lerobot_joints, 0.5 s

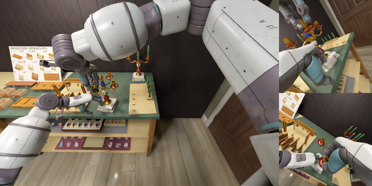R joints 142 24 -111 108 71 -83 110, 732 10 225, -1 2 -100, 91 -41 -2, 13, tips 21 41 153, 34 76 154, 9 75 154. L joints 65 28 -31 94 79 -65 -41, 770 41 43, 13 -34 -93, -30 88 -36, 61, tips 22 -17 153, 30 -99 154, 6 -99 154. Torso joints 419. Base. Head -24 40. Camera 217 -35 562, 71 -32 -63, -41 -91 0
{"right_j1.pos": 141.6, "right_j2.pos": 24.1, "right_j3.pos": -111.1, "right_j4.pos": 108.0, "right_j5.pos": 71.4, "right_j6.pos": -82.5, "right_j7.pos": 109.9, "right_grip.pos": 11, "right_thumb_x.pos": 21.5, "right_thumb_y.pos": 41.5, "right_thumb_z.pos": 152.7, "right_index_x.pos": 33.6, "right_index_y.pos": 75.8, "right_index_z.pos": 153.9, "right_middle_x.pos": 9.1, "right_middle_y.pos": 74.8, "right_middle_z.pos": 153.8, "left_j1.pos": 65.3, "left_j2.pos": 28.4, "left_j3.pos": -31.1, "left_j4.pos": 93.9, "left_j5.pos": 79.2, "left_j6.pos": -65.1, "left_j7.pos": -41.5, "left_grip.pos": 51, "left_thumb_x.pos": 21.5, "left_thumb_y.pos": -17.3, "left_thumb_z.pos": 153.2, "left_index_x.pos": 29.7, "left_index_y.pos": -98.6, "left_index_z.pos": 154.1, "left_middle_x.pos": 5.8, "left_middle_y.pos": -98.9, "left_middle_z.pos": 154.4, "t1.pos": 418.6, "forward.pos": 0.0, "left.pos": 0.0, "turn_left.pos": 0.0, "pan.pos": -24.2, "tilt.pos": 39.5}

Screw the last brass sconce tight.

{"right_j1.pos": 140.5, "right_j2.pos": 15.7, "right_j3.pos": -111.1, "right_j4.pos": 97.7, "right_j5.pos": 83.3, "right_j6.pos": -99.1, "right_j7.pos": 134.1, "right_grip.pos": 0, "right_thumb_x.pos": 24.5, "right_thumb_y.pos": 64.5, "right_thumb_z.pos": 144.7, "right_index_x.pos": 31.6, "right_index_y.pos": 63.8, "right_index_z.pos": 150.1, "right_middle_x.pos": 8.0, "right_middle_y.pos": 64.9, "right_middle_z.pos": 149.8, "left_j1.pos": 65.8, "left_j2.pos": 28.1, "left_j3.pos": -32.4, "left_j4.pos": 92.7, "left_j5.pos": 78.2, "left_j6.pos": -66.1, "left_j7.pos": -40.9, "left_grip.pos": 49, "left_thumb_x.pos": 21.5, "left_thumb_y.pos": -16.7, "left_thumb_z.pos": 153.2, "left_index_x.pos": 29.6, "left_index_y.pos": -98.8, "left_index_z.pos": 154.1, "left_middle_x.pos": 5.8, "left_middle_y.pos": -91.7, "left_middle_z.pos": 155.3, "t1.pos": 418.2, "forward.pos": 0.0, "left.pos": -0.1, "turn_left.pos": 0.0, "pan.pos": -24.2, "tilt.pos": 39.5}
